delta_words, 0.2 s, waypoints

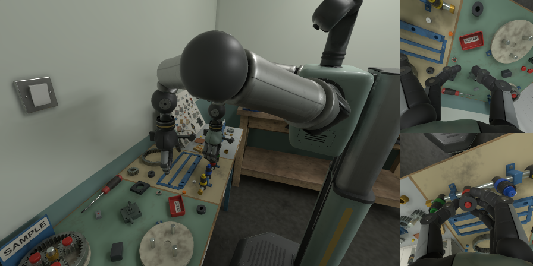R 78 477 769, 0 100 1, -54 0 -84, 28, tips 0 -20 144, 23 15 144, 0 25 147, -23 14 144. L -100 381 544, 1 100 -1, -6 -1 -100, 20, tips 0 19 145, 23 -102 129, 0 -18 147, -23 -102 129. Base. Camera 553, 1 42 91, 100 -3 0

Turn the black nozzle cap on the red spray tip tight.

R right 1 up 1 near 1 cw 26 close 15t500509497i500501500m500487497r500500500 L right 0 open 1t500500500i500500500m500500500r500500500 B500500500
